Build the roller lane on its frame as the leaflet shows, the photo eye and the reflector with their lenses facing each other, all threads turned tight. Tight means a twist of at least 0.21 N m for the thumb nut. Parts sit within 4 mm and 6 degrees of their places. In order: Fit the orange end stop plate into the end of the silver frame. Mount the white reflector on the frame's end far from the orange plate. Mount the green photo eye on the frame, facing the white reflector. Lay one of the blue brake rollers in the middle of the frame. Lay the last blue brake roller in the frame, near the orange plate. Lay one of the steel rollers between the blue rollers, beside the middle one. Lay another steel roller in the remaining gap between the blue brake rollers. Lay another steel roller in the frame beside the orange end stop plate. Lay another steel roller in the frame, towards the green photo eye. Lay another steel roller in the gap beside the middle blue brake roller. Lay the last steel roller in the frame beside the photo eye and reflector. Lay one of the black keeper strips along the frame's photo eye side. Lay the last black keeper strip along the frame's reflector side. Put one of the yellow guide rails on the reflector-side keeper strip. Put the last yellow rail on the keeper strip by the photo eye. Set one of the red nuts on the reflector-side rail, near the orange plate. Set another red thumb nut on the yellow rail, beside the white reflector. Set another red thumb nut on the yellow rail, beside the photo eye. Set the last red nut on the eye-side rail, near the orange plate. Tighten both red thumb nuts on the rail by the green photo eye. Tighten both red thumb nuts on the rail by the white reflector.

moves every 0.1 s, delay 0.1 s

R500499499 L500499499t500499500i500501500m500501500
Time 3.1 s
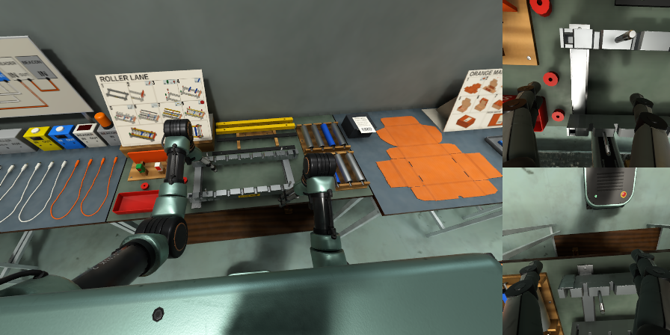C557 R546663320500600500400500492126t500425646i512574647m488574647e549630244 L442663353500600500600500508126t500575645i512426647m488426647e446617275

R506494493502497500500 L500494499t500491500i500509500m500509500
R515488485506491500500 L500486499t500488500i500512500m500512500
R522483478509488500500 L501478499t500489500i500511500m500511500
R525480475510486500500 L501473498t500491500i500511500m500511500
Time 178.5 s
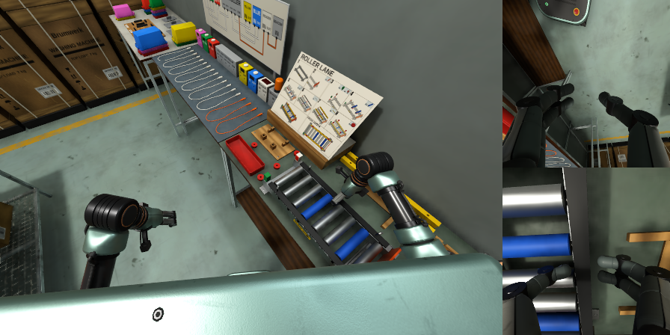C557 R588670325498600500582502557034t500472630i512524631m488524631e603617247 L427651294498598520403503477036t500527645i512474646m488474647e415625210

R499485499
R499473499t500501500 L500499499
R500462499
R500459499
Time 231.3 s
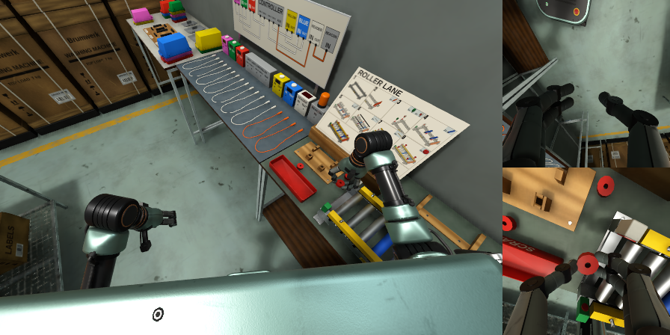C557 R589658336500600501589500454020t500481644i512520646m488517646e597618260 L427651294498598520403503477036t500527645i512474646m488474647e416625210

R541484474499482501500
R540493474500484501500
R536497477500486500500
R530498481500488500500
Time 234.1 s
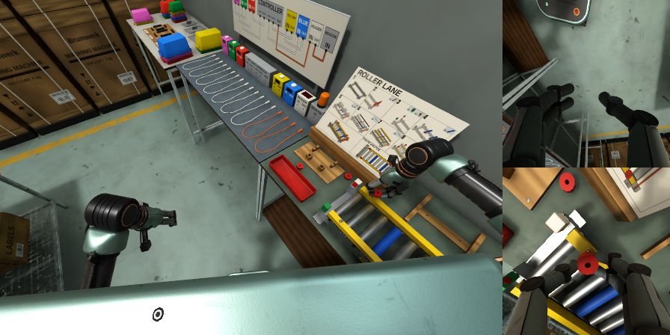C557 R616654324500600500600500490020t500481644i512520646m488517646e631583247 L427651295498598520403503477036t500527645i512474646m488474647e415625210

R499503500
R499503499
R500502499
R499502499
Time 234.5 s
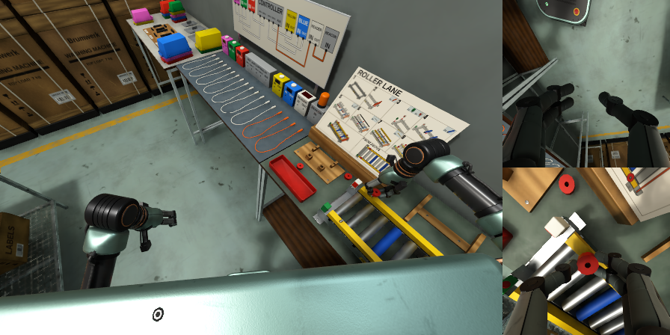C557 R616656325500600500600500490020t500481644i512520646m488517646e629588247 L427651295498598521403503477036t500527645i512474646m488474647e415625210

R499503499
R499503499
R499502499
R499501499
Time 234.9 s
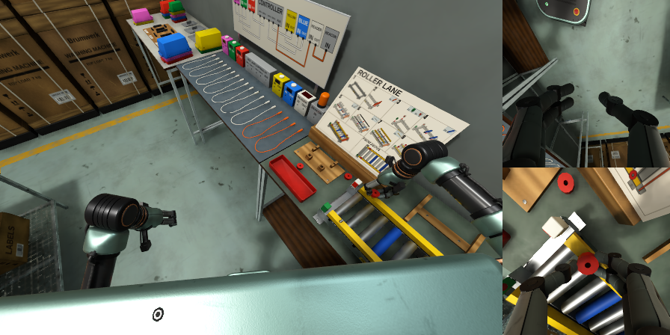C557 R616658325500600500600500490020t500481644i512520646m488517646e628589247 L427651295498598520403503477036t500527645i512474646m488474647e415625210

hold
hold
hold
hold
R499498499t500524489i500479491m500480492
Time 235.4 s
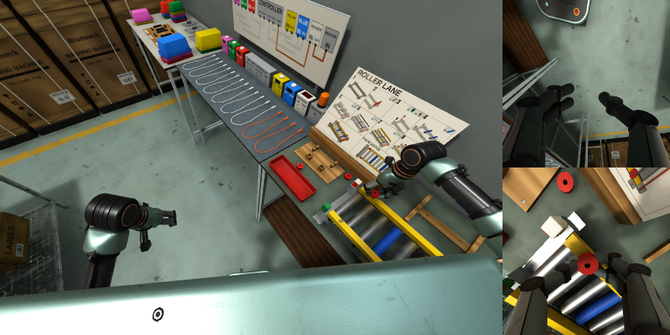C557 R616658325500600500600500490020t500481644i512519646m488517646e628590247 L427651295498598521403503477036t500527645i512474646m488474647e415625211

Rt500508497i500492498m500493498
Rt500499500i500501500m500501500
Rt500498500i500502500m500502500
Rt500497500i500503500m500503500
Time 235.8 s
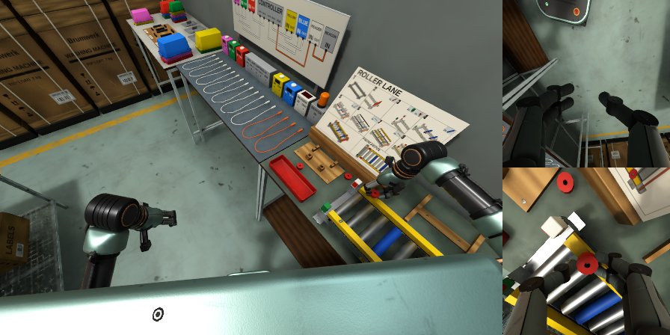C557 R616658325500600500600500490024t500479645i512521646m488519646e628590247 L427651295498598520403503477036t500527645i512474646m488474647e415625210

R499497500500499500500t500497500i500504500m500504500
R499488504500494500500t500494500i500505500m500508500
R498481509500487500500t500496501m500508500
R497485516500476500500t500497501m500505500
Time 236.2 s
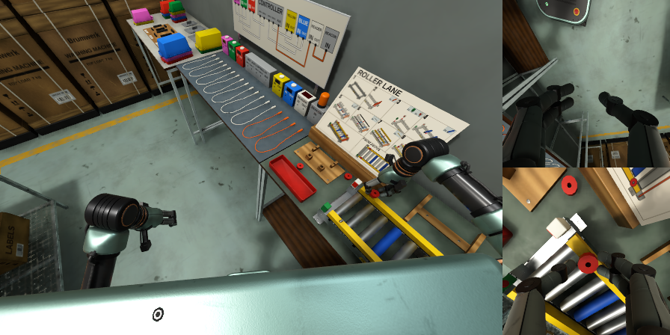C557 R616655326500600500600500497033t500475645i512525646m488525647e628589248 L427651295498598520403503477036t500527645i512474646m488474647e415625211

R496495521500468500500m500501500
R495499524500463500500t500499500
R496500523500463500500
R496500523500463500500
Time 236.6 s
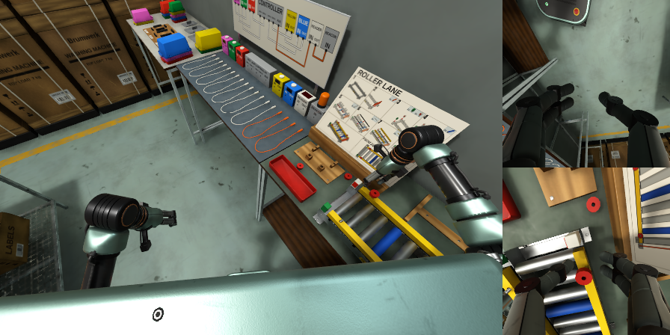C557 R614653336500600500591500542038t500473646i512527646m488527647e621598255 L427651295498598520403503477036t500527645i512474646m488474647e415625210

R496499523500462500500
R496499523501462500500
R496500522501463499500
R496503522501462499500
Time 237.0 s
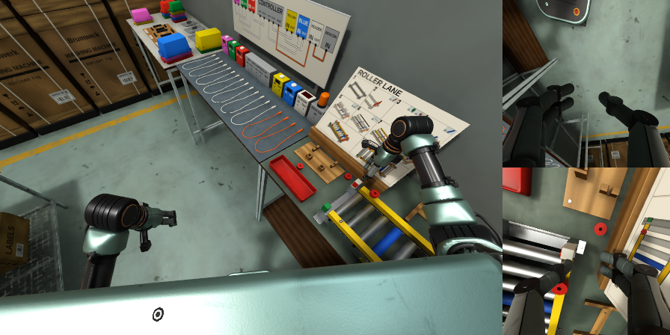C557 R613653346499600500555501583038t500472645i512527646m488527647e611605266 L427651294498598521403503477036t500527645i512474646m488474647e415625210

R496507521500462500500
R497513518500462500500
R497517514501463500500
R498520510501462500500
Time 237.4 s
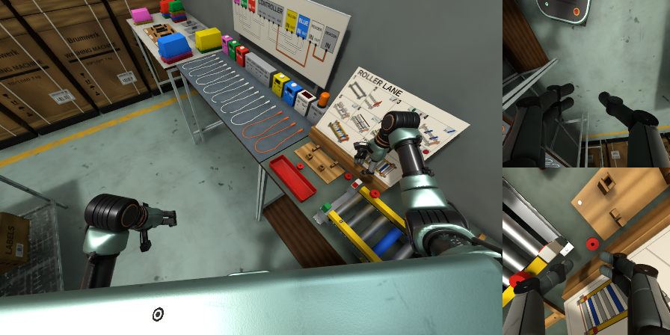C557 R612658354499600499503501600038t500472645i512527646m488527647e603607275 L427651294498598520403503477036t500527645i512474646m488474647e416625210

R499521506501463499500
R499522503501466499500
R499522500500471500500
R499519499500482500500
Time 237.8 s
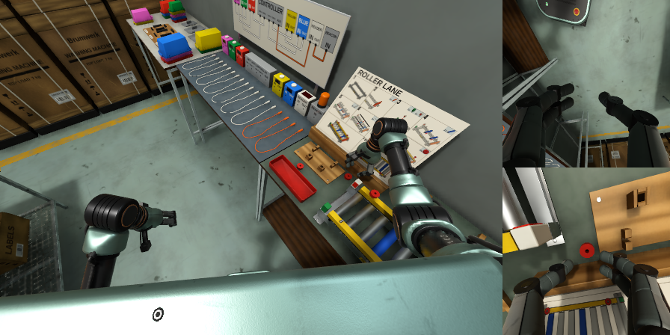C557 R611667357500600500453500588038t500472645i512527646m488527647e598609279 L427651294498598521403503477036t500527645i512474646m488474647e415625210

R500512499
R500505499501499500500
hold
hold
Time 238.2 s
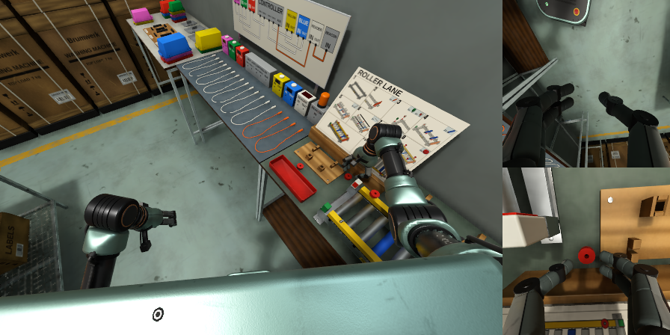C557 R611672357500600500444500583038t500472645i512527646m488527647e596610279 L427651294498598520403503477036t500527645i512474646m488474647e415625210

hold
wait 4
R500505498
R501512498500499499500
R500514498
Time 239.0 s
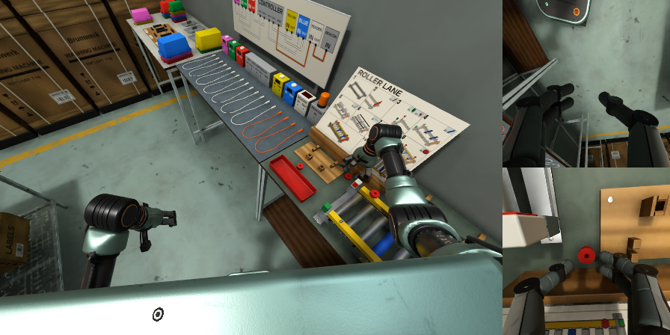C557 R611673357500600500444500583038t500472645i512527646m488527647e596610279 L427651294498598521403503477036t500527645i512474646m488474647e415625210

R499511499500500500500
R500508499
R501504498
R503501495
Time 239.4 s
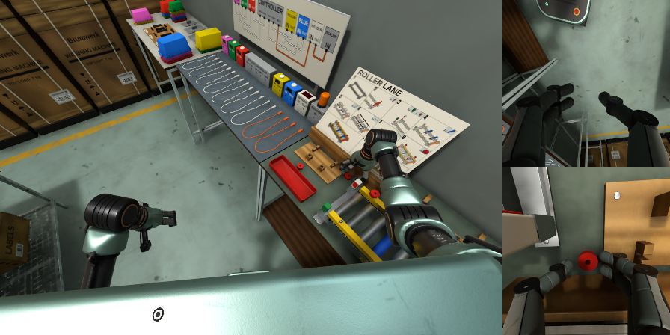C557 R611678357500600500443500582038t500472645i512527646m488527647e594610280 L427651294498598520403503477036t500527645i512474646m488474647e416625210

R505500491
R505500490
R504499492
R502501495
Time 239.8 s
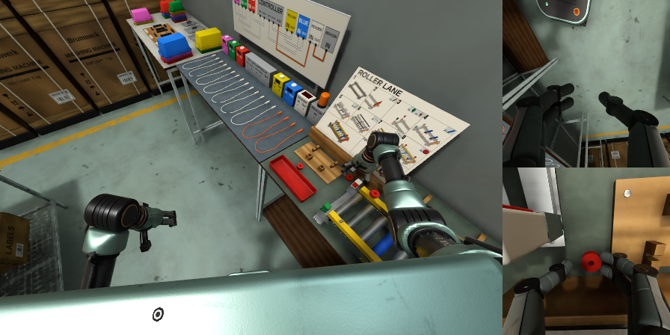C557 R613679355500600500443500582038t500472645i512527646m488527647e596611277 L427651294498598521403503477036t500527645i512474646m488474647e415625210

R500502499
R498503501
R498502502
hold
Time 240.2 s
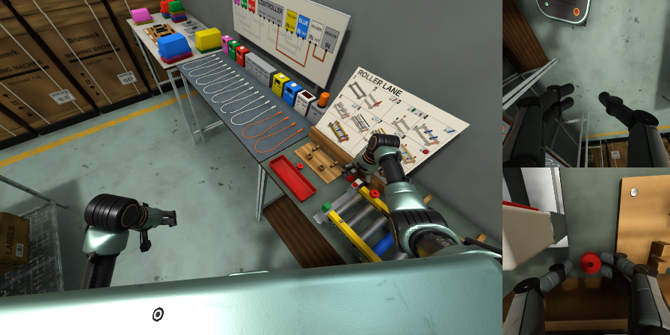C557 R614680354500600500443500582038t500472645i512527646m488527647e596611277 L427651294498598520403503477036t500527645i512474646m488474647e415625210

hold
hold
Rt500505500i500496500m500495500
R499499499
Ri500496500m500495500
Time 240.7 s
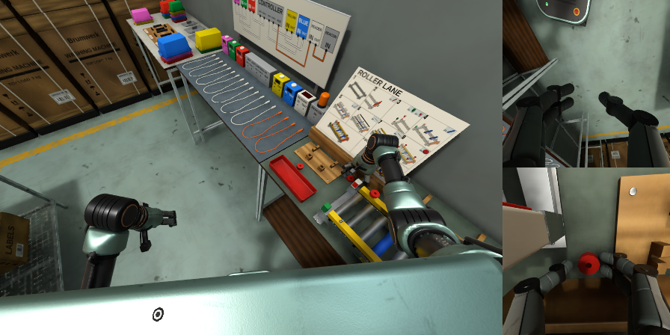C557 R613681354500600500443500582037t500473645i512527646m488526647e596611278 L427651294498598521403503477036t500527645i512474646m488474647e415625210

Rt500505500i500496500m500495500
Rt500505500i500496500m500495500
Ri500496500m500495500
Rt500499500i500496500m500500499
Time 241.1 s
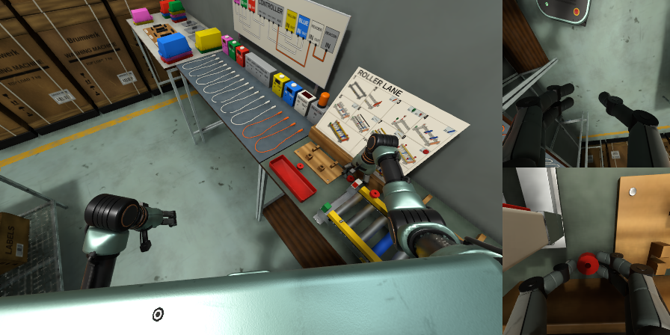C557 R613681354500600500443500582026t500479646i512522646m488521647e596611277 L427651294498598520403503477036t500527645i512474646m488474647e415625210

Rt500513495i500491497m500490496
Rt500526488i500482493m500480492
Rt500536480i500475488m500473488
R500490499t500533481i500475489
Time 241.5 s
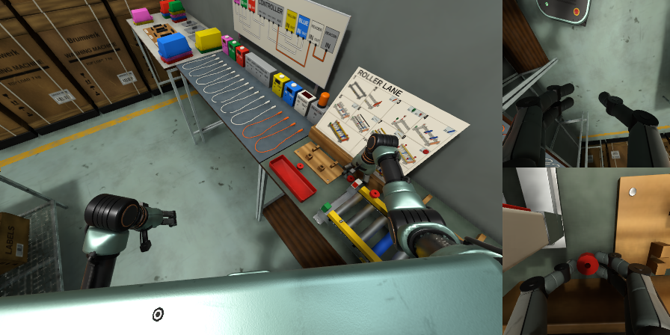C557 R613681354500600500443500582022t500480645i512520646m488519646e596611277 L427651294498598520403503477036t500527645i512474646m488474647e415625210

R500475499i500474489
R500460498500501500500t500531482i500473488
R499451498500502500500t500531483m500474489
R496452492500505500500
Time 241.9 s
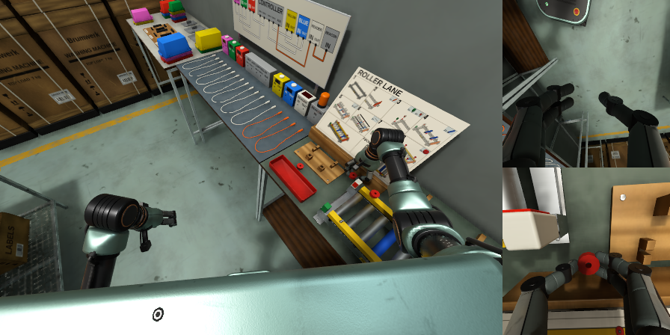C557 R613672354500600500444500583020t500482644i512520646m488519646e599610276 L427651294498598520403503477036t500527645i512474646m488474647e415625210

R490457481500509500500
R485469468499511500500
R480480459499512500500
R477491454500511501500
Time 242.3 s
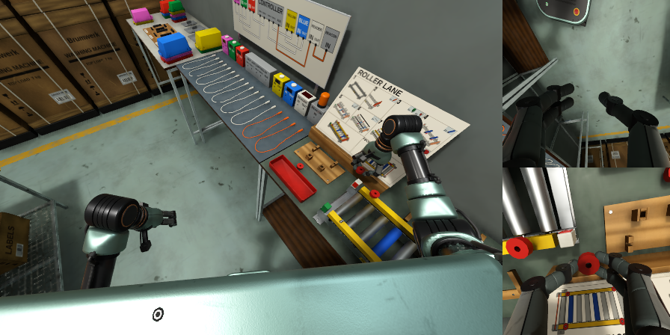C557 R610654347501600500453500588020t500482644i512520646m488519646e607608268 L427651294498598520403503477036t500527645i512474646m488474647e415625210

R476497453500511501500
R476499453499512501500
R476500453499512501500
R477500455500511501500
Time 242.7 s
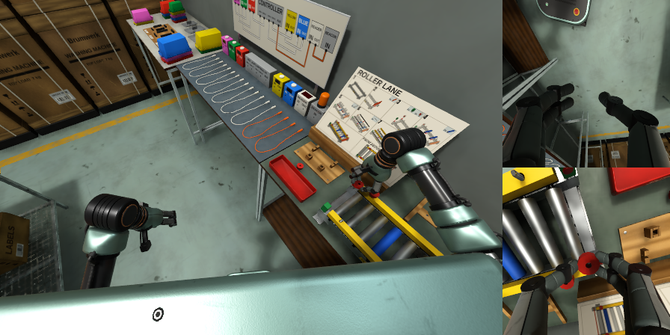C557 R600652328501600500469500595020t500482644i512520646m488519646e618603252 L427651295498598521403503477036t500527645i512474646m488474647e415625210

R478500458500511501500
R480499461499510501500
R482499466499508501500
R485500472500507501500
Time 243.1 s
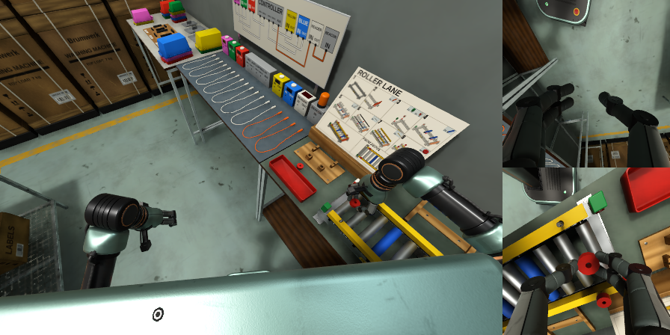C557 R591652310501600500484500599020t500482644i512520646m488519646e629589242 L427651295498598520403503477036t500527645i512474646m488474647e415625211

R488500478500506501500
R491501484
R495504490
R497505495
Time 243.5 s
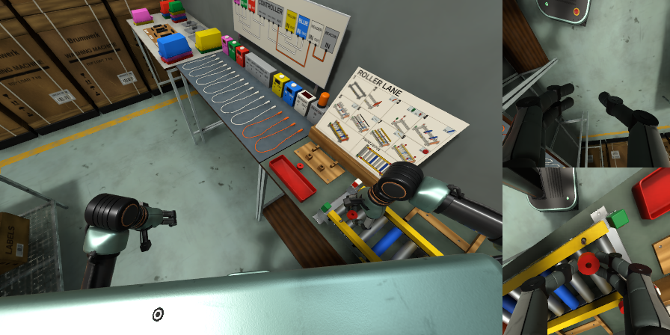C557 R586652301500600500492500600020t500482644i512520646m488519646e635576241 L427651295498598521403503477036t500527645i512474646m488474647e416625211

hold
R500500499500501500500
hold
hold
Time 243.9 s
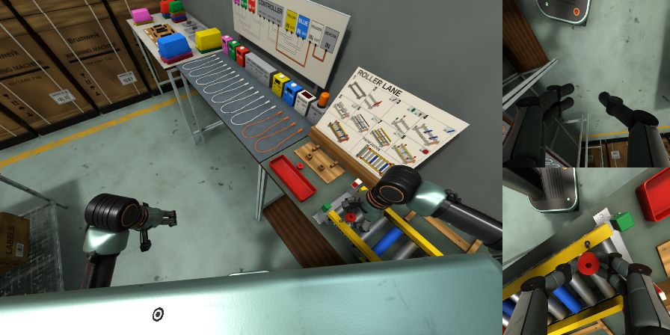C557 R585654300500600500492500600020t500482644i512520646m488519646e634579240 L427651295498598521403503477036t500527645i512474646m488474647e415625211

R499499499
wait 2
Rt500530484i500472487
hold
R497500499
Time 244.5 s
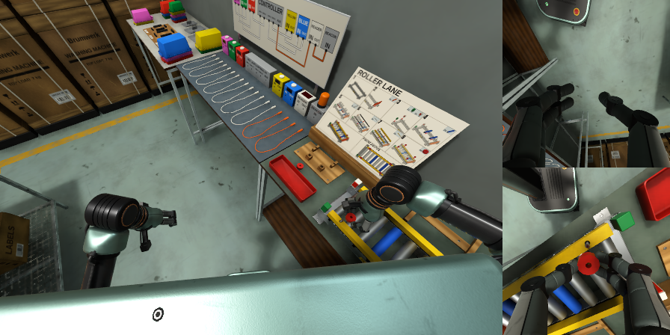C557 R585654300500600500493500600020t500482644i512520646m488519646e634579239 L427651295498598520403503477036t500527645i512474646m488474647e415625211

R492500498
R488501498
R487502498
R491502498
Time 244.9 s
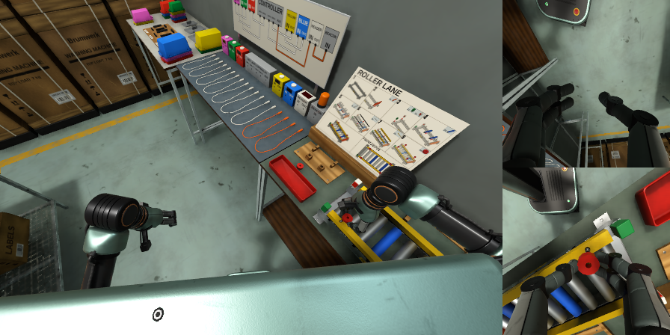C557 R581655299500600500493500600020t500482644i512520646m488519646e629589236 L427651295498598520403503477036t500527645i512474646m488474647e415625211

R495502498
R499503499
R500504499
R500503499
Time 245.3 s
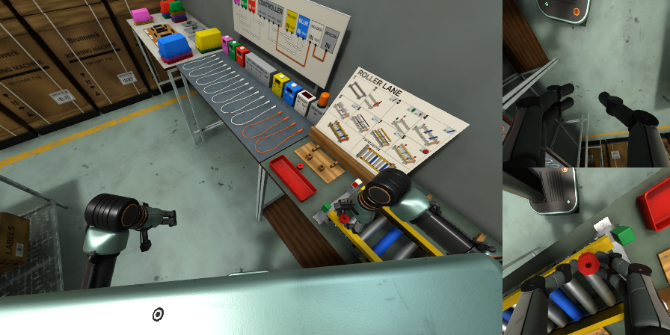C557 R580656299500600500493500600020t500482644i512520646m488519646e623597233 L427651295498598521403503477036t500527645i512474646m488474647e416625211

R500503499
R500503499
R499503499
R499502499
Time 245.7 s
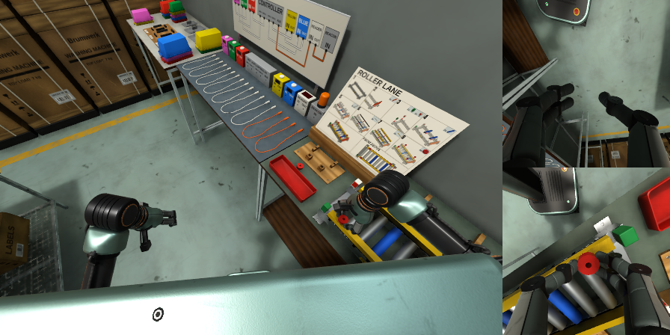C557 R580658299500600500492500600020t500482644i512520646m488518646e622599232 L427651295498598521403503477036t500527645i512474646m488474647e416625211

hold
R499500498
hold
hold
R499499499t500518493i500484494m500486495
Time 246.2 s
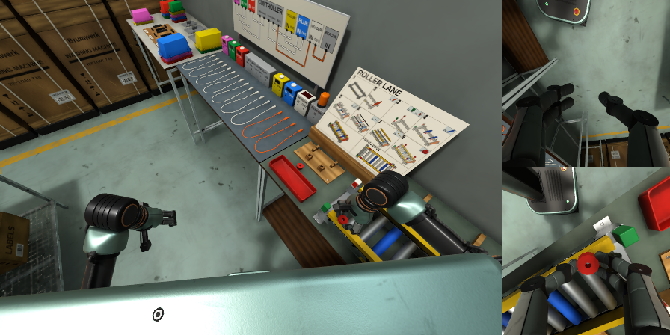C557 R580658299500600500492500600020t500482644i512520646m488518646e621600231 L427651295498598521403503477036t500527645i512474646m488474647e415625211

R500498499500500500500t500502500i500498500m500498500
R500499499t500499500i500501500m500501500
Rt500498500i500502500m500503500
Rt500497499i500503499m500503499
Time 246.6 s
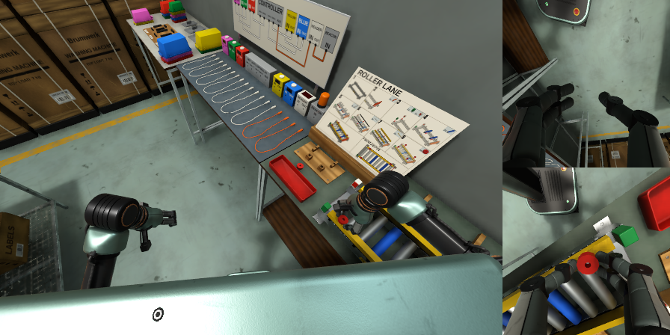C557 R580658299500600500492500600024t500479645i512522646m488520646e622600232 L427651295498598520403503477036t500527645i512474646m488474647e416625211

R499497500t500495500i500505500m500506500
R497489507500498500500t500494500i500506500m500506500
R495481515501497500500i500503501
R492486526501496500500t500497500
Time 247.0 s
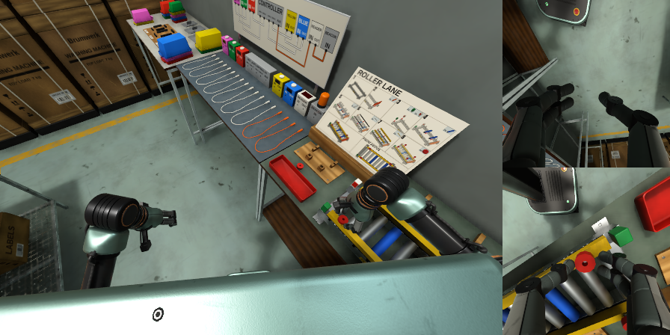C556 R579655302500600500491500600036t500473645i512527646m488525646e621601233 L427651295498598521403503477036t500527645i512474646m488474647e415625211

R490495534500494499500
R486499538500492500500
R484499544503491502500
R485500546505491503500
